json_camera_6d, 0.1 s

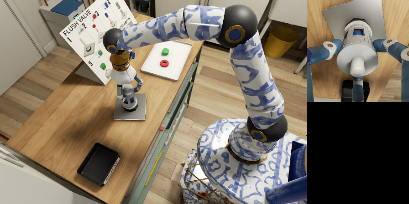R -106 -45 790, 2 54 84, 67 61 -41, 50, tips 0 -33 146, 28 17 146, -29 17 146. Base. Camera 761, -3 -54 -84
{"arm": {"position": [-0.106, -0.045, 0.790], "rotation": [0.740, -0.575, 0.349, 0.673, 0.615, -0.412], "gripper": 0.050, "thumb": [0.000, -0.033, 0.146], "index": [0.028, 0.017, 0.146], "middle": [-0.029, 0.017, 0.146]}, "base": [0.000, 0.000, 0.000]}

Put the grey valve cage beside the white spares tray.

{"arm": {"position": [-0.106, -0.046, 0.788], "rotation": [0.457, -0.753, 0.473, 0.889, 0.375, -0.263], "gripper": 0.036, "thumb": [0.000, -0.008, 0.135], "index": [-0.003, -0.003, 0.129], "middle": [0.003, -0.003, 0.129]}, "base": [0.000, 0.000, 0.000]}
